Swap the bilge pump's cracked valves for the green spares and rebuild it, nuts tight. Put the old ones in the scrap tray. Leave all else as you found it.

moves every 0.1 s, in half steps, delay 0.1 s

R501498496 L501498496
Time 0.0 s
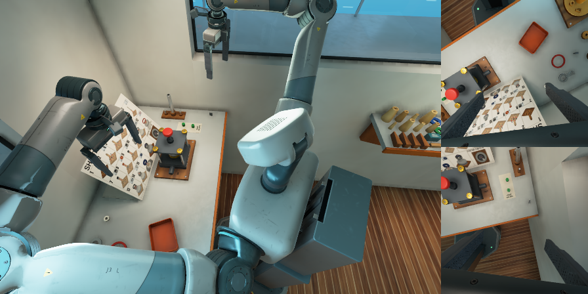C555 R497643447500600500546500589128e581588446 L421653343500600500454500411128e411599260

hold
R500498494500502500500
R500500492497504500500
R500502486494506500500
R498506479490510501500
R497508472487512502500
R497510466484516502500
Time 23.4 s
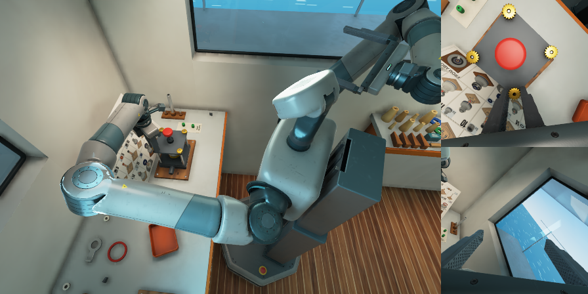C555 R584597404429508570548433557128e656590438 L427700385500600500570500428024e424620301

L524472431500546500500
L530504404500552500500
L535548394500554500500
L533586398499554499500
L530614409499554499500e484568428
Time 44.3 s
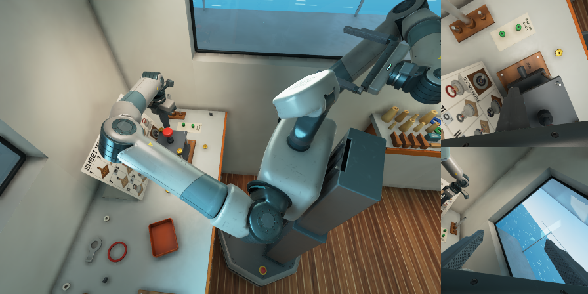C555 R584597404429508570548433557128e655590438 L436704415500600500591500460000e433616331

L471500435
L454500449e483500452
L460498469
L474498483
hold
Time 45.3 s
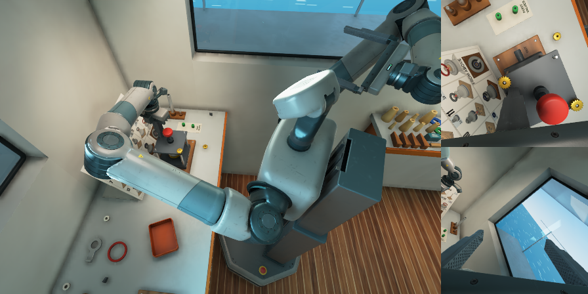C555 R584597404429508570548433557128e656590438 L430704405500600500591500460000e430616322

L513498527
L526498534
L530498546
L527498561
L500498568
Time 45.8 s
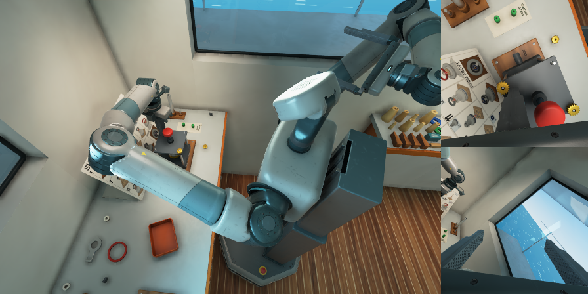C555 R584597402429507570548433557128e655590438 L433704408501600498592499460000e432616326

L472498554
L446498531
L431498502
L443498472503500503500
L456498448
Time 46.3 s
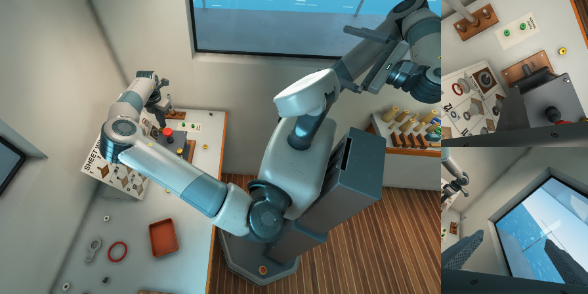C555 R584598405429508570548433557128e656589437 L429703418502600501591499459000e433620333

L480498432
L508498424e490480456
L543498445e498478473
L569500467
L568500505
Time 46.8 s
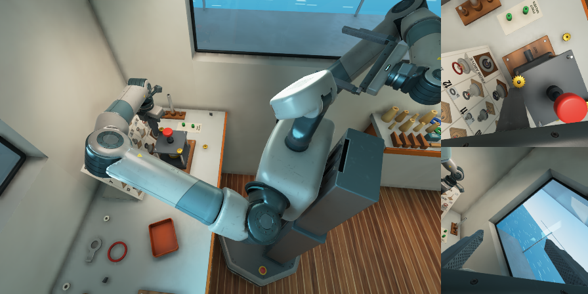C555 R583597403429508570548433557128e655590437 L426703407499600501592501460000e430617324

L548498534
L529498554
L505500564
L476500552
L452500537
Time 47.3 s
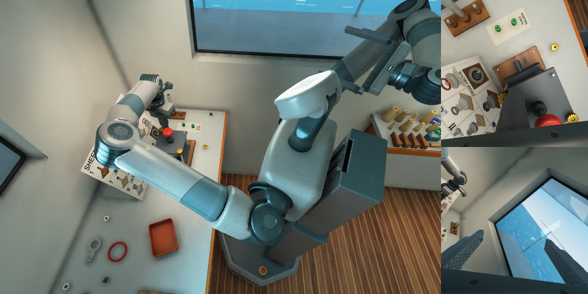C555 R585597404429508570548433557128e656590438 L435703414502600499591498459000e433617332

L438500509
L440500478
L456500451
L470500431
L497500424
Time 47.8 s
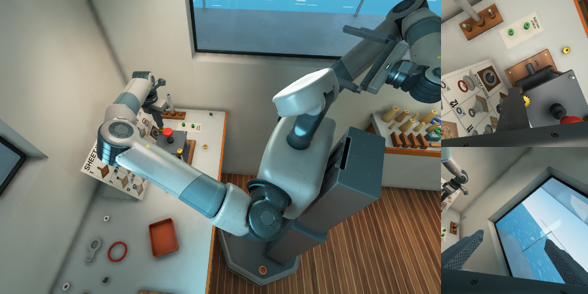C555 R584598405429508570548433557128e656589437 L426703417500600503592501460000e432619332

L533500435e496480468
L562500466
L568500500
L553500529
L539498549
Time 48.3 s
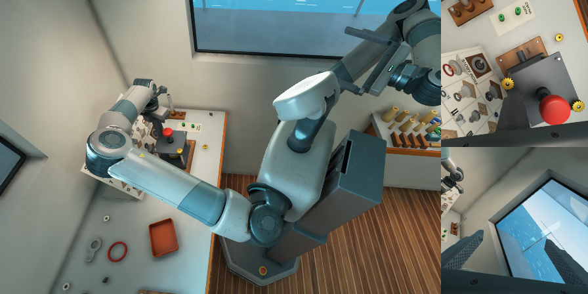C555 R584597403428507570548433557128e655590437 L430703406499600499592501460000e431616324

L513500561
L485500555
L478500545
L480500534503500503536
L496498518
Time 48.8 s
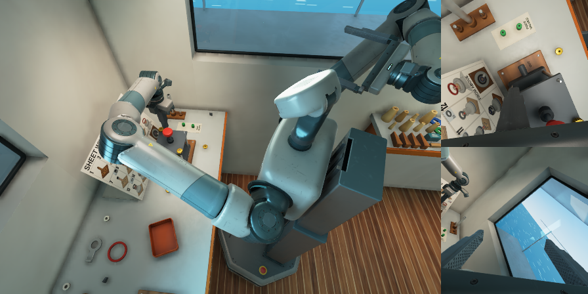C555 R584598405429508570548433557128e656590438 L433703417501600499591499460000e434618333

L504496510
hold
L501496499
L491498480500500500500
L484498462
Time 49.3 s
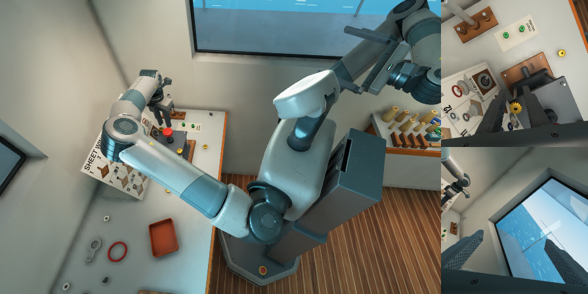C555 R584597404429508570548433557128e655590438 L433703419500600500591500459036e434618335

L481498453
L486498458
L490498470
hold
hold
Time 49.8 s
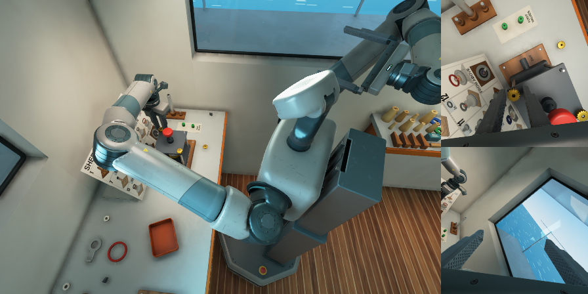C555 R584597404429508570548433557128e655590438 L430703412500600500591500459036e432618329

hold
L500498497500500500464
hold
hold
hold
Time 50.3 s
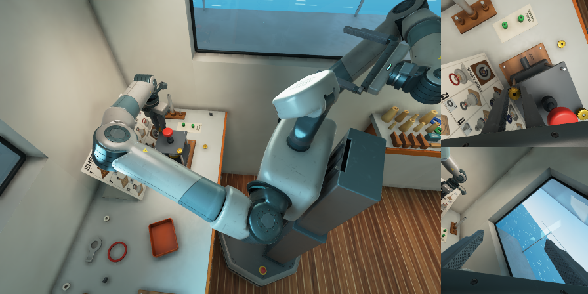C555 R584597404429508570548433557128e655590438 L429703412500600500591500459025e432618329

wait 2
L503482497
L506466497500504500500
L520448503500520500500e513474504
L541444512500538500500e517472514
L574460528500554500500
L602486539500562500500
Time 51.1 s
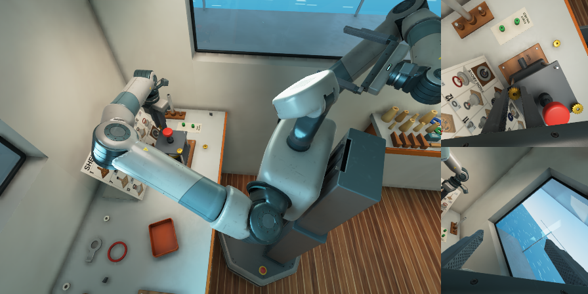C555 R584597404429508570548433557128e655590438 L431697413500600500588500452025e433615329

L616528544500566500500
L619562544500568500500
L613588542501568499500
L609600540501566499500
L605606539501566499500e520562573
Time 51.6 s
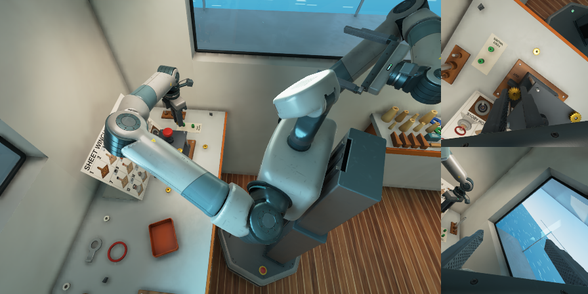C555 R584597404429508570548433557128e656590438 L452702421500600500560500420025e437617339

L603608537500566500500
L601612537500566500500
L595616535500566500500
L581624529501566499500
L562624522501564499500
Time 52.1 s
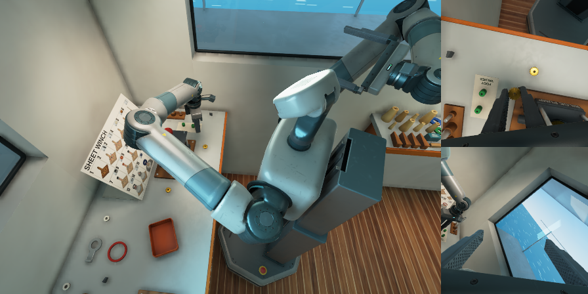C555 R584597404429508570548433557128e656590437 L473726430500600499515499401025e443634356

L541600512503546500500
L521568504
L508534500
L503514497500504500515
hold
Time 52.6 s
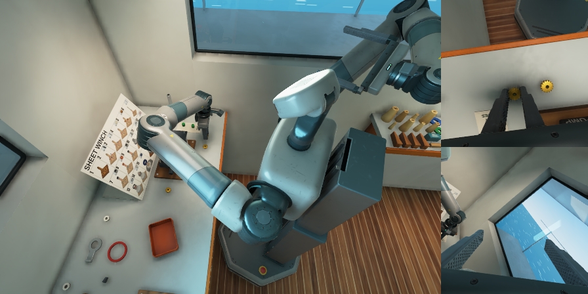C555 R584597404429508570548433557128e656589437 L479742432500600500491500400025e445643361

hold
hold
hold
hold
L501480499
L499458496
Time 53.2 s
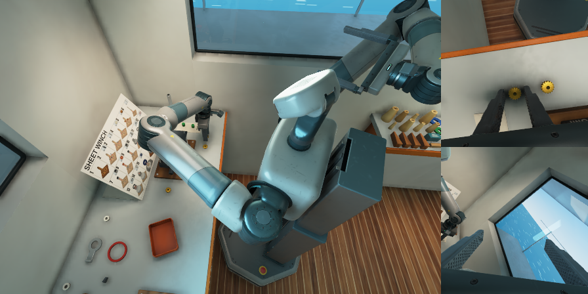C555 R584597404429508570548433557128e656589437 L479742432500600500490500400040e445644361

L493422484e493442479
L487394468e484424462
L476378445
L467378425
L457384410
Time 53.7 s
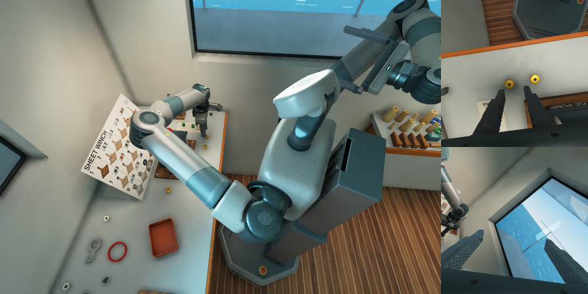C555 R584597404429508570548433557128e655590437 L476724426500600500490500400040e441630353

L453390403
L451392399
L451394396e465432384
L448398393e469436380
L447406389e474444376
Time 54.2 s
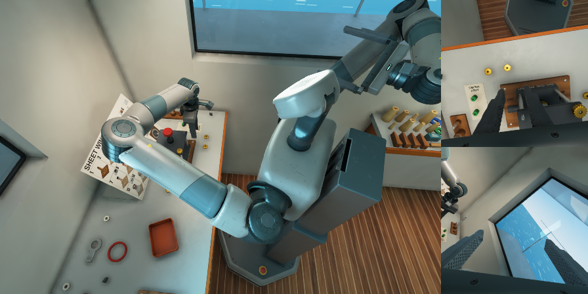C555 R584597404429508570548433557128e656590438 L467703407500600501490501400040e433617331

L443428382e472462369
L441456377e471480367
L447496389e471502384
L457528410
L474550441
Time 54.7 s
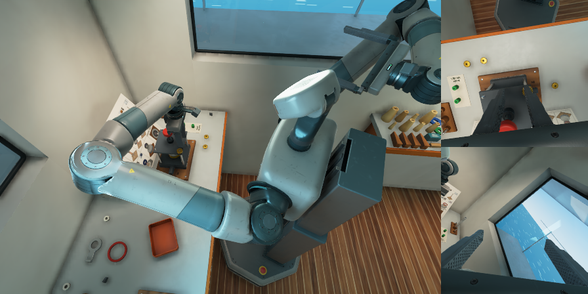C555 R584597404429508570548433557128e655590438 L457695387500600501490501400040e429612311

L487556468
L496542487
hold
hold
hold
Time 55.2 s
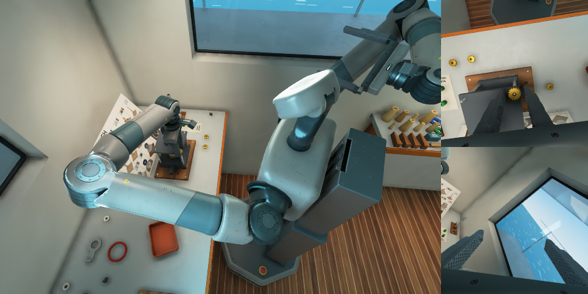C555 R584597404429508570548433557128e656590438 L454703382500600500490500400040e425618305

hold
L503500497500500500460
hold
hold
L501498496
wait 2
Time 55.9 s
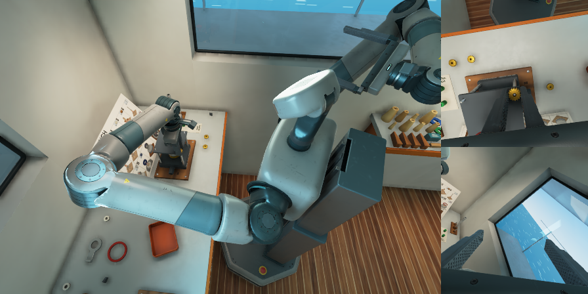C555 R584597404429508570548433557128e656590438 L454704382500600500490500400025e425618305

L501498496500454500500
L501498496500408500500e510474501
L501498496500368500500
L501498496500350500500
L501498496500344500500e520456506
L501498496500350500511
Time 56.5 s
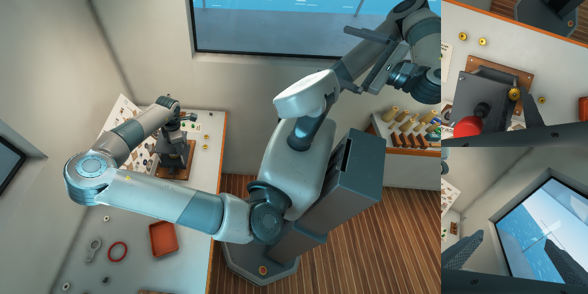C555 R584597404429508570548433557128e656590438 L454704382500600500553500415025e427612305

L501498496500388500500
hold
L501498499500472500500
L499500496
L496498484
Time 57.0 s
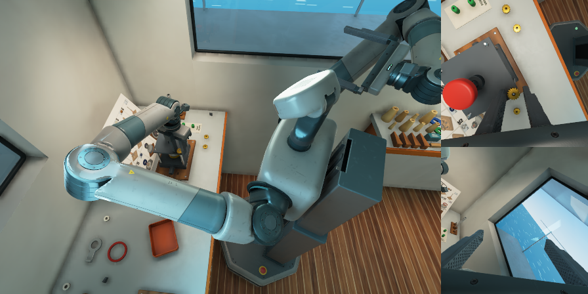C555 R584597404429508570548433557128e655590438 L454704382500600500591500458036e429608306

L488498469
L484498459
L481498459500500500494
L479498470e497500466
L476498487500500500470e498500482
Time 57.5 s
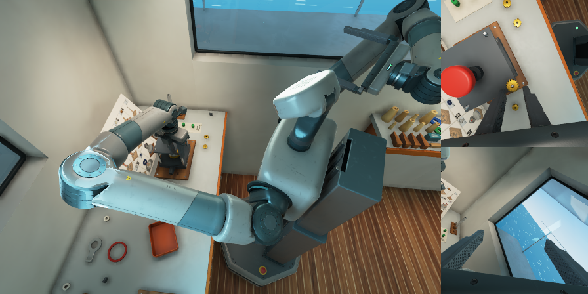C555 R584597404429508570548433557128e656590438 L452704377500600500591500459030e428609299

L472498517
L471500541
L483500562
L502500569
L530498561
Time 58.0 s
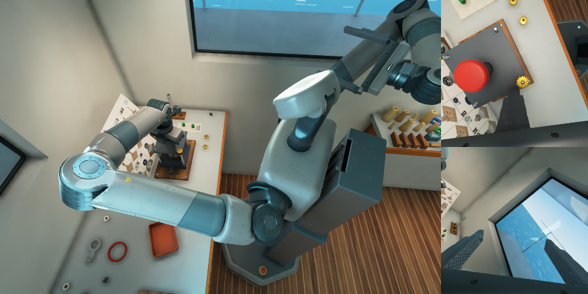C555 R584597404429508570548433557128e655590438 L447704382501600500591499459000e429610305

L548498545
L545498525
hold
L513498501
hold
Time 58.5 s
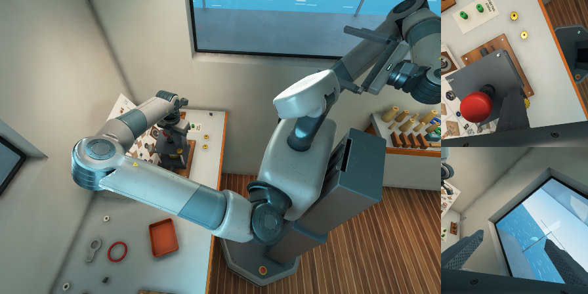C555 R584597404429508570548433557128e655590438 L453704389500600500591500459000e430609312

hold
hold
L501498490
L500498480
L490498470e497494472
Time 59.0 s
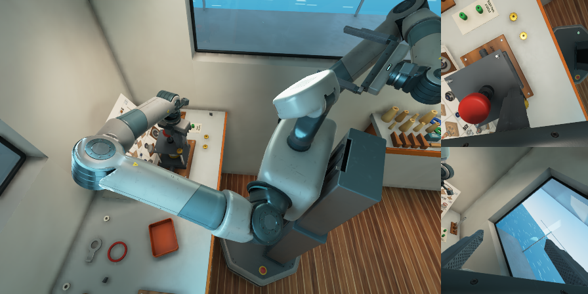C555 R584597404429508570548433557128e655590438 L454704389500600500591500459000e430609312

L477498461
L471498446
L474498432
L499498424
L534498438
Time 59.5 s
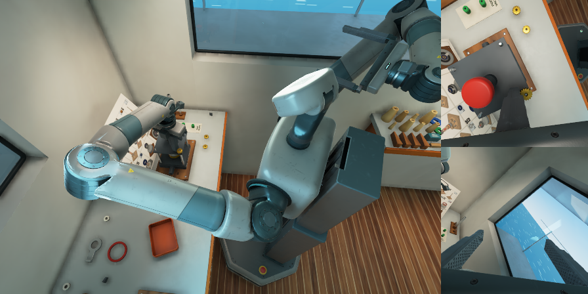C555 R583597404429508570548433557128e655589437 L448703382499600502592502460000e429609302

L559498463
L572498492
L557500525
L540498548e510494552
L515500562e509500554
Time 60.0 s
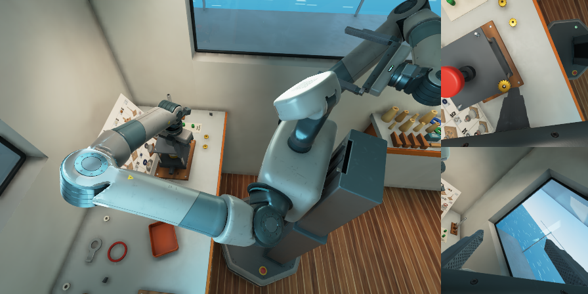C555 R584597403429507570548433557128e655590438 L458703378500600499591500460000e430607305

L486500559
L461500543
L439500527
L432500495
L445500462
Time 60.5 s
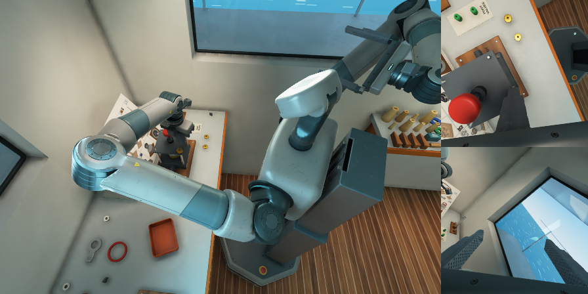C555 R584598405429508570548433557128e656590438 L454703388502600501591499459000e430609310

L470500439
L495500425
L528500438
L555502456
L566502487e509486517
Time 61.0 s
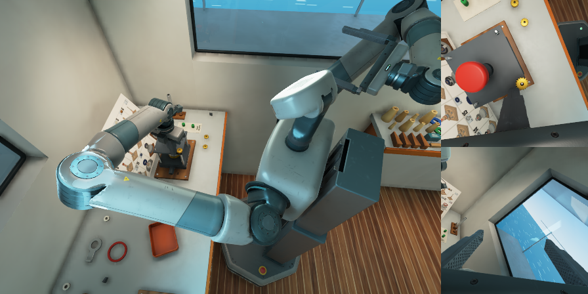C555 R583597403429508570548433557128e655590438 L451703377499600501592501460000e429608300

L557500519
L540500545
L526500565
L493500564
L469500551
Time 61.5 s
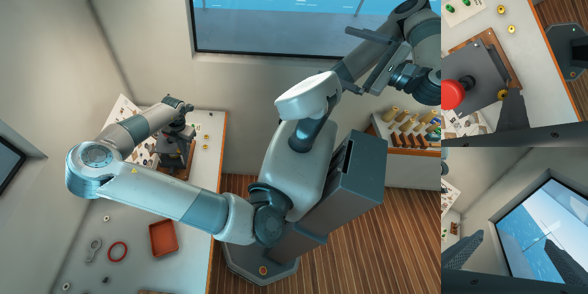C555 R585597403429508570548433557128e656590438 L460703382501600498591498459000e431606309

L444500529
L432500500
L442500468
L459500442
L488502429
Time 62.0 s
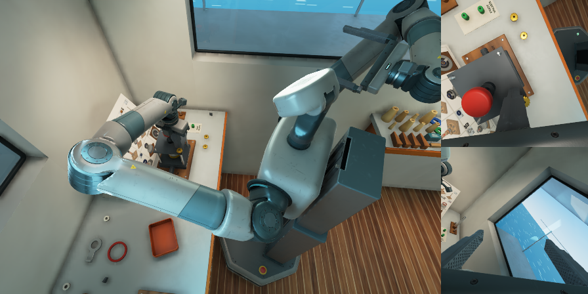C555 R584598405429508570548433557128e656589437 L451702388501600502591500460000e429609308

L519500438e501488465
L528500449
L527500462497502497536
L508500477
hold
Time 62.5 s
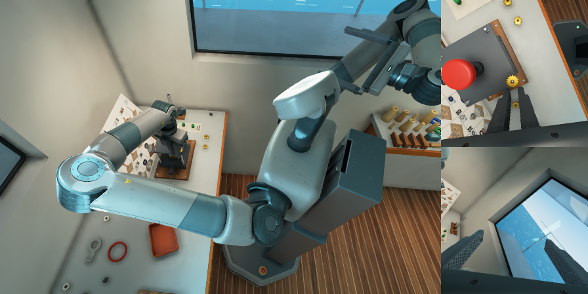C555 R585597404429507570548433557128e656590438 L452702376500600500591500459036e429607298

hold
L500500497
L509498514
L519498532
L521498541
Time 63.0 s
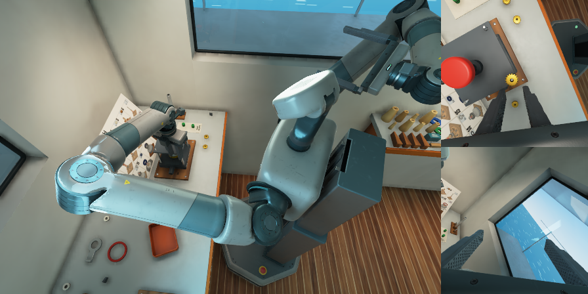C555 R584597404429508570548433557128e655590438 L452703376501600500591500459036e429608298

L519498538
L511498525
hold
hold
hold
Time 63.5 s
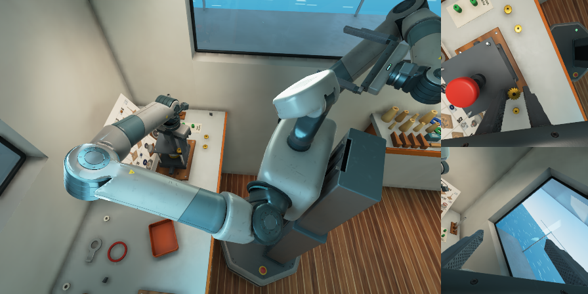C555 R584597404429508570548433557128e655590438 L454703382500600500591499459036e430608306

L501498499501500501464
hold
hold
hold
hold
hold
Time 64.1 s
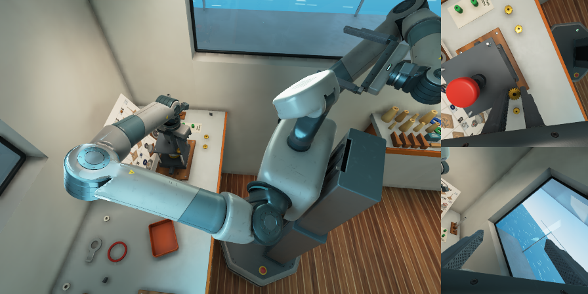C555 R584597404429508570548433557128e655590438 L454703382500600500591500459025e430608306

L501482496
L503466494500504500500
L511452486500522500500
L525450472500546500500e507480473
L548472449500564500500e501490465
L566502430500574500500e495502462
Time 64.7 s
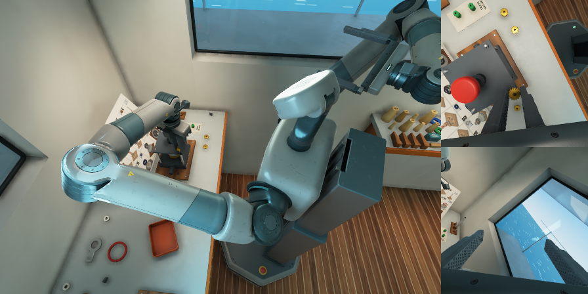C555 R584597404429508570548433557128e655590438 L456696380500600500585500448025e431605302

L574544422500576500500e486526472
L572578425499578499500e476546487
L562608437499578499500e469568506
L551626449499578499500e466584520
L538638462500578500500e466598531
